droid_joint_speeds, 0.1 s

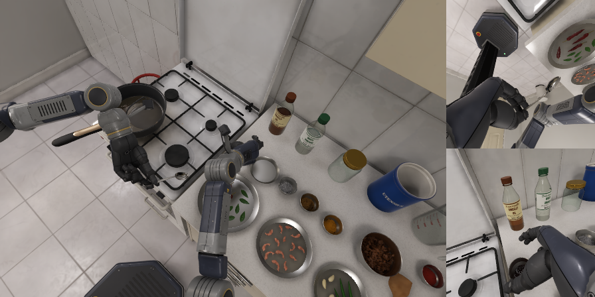R joints -4 53 -40 54 -1 -51 98, 734 25 88, 43 56 -71, 79 -61 0, 87, tips 14 -4 125, 24 98 126, 7 98 125, -10 40 66, -21 39 60. L joints 56 77 -80 94 128 -85 129, 410 78 227, -15 -99 -3, 29 -7 95, 0, tips 16 -39 124, 23 -54 125, 6 -51 125, -10 -43 56, -22 -42 51. Torso joints 651. Camera 322 -173 815, 42 27 -87, 65 -76 8

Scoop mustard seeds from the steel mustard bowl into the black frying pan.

[0.00, 0.00, 0.00, 0.00, 0.00, 0.00, 0.00, 0.09, 0.000, 0.000, 0.000, 0.000, 0.000, 0.000, 0.000, 0.000, 0.000, 0.000, 0.000, 0.000, 0.000, 0.000, 0.000, 0.00, 0.00, 0.00, 0.00, 0.00, 0.00, 0.00, 1.00, 0.000, 0.000, 0.000, 0.000, 0.000, 0.000, 0.000, 0.000, 0.000, 0.000, 0.000, 0.000, 0.000, 0.000, 0.000, 0.000]
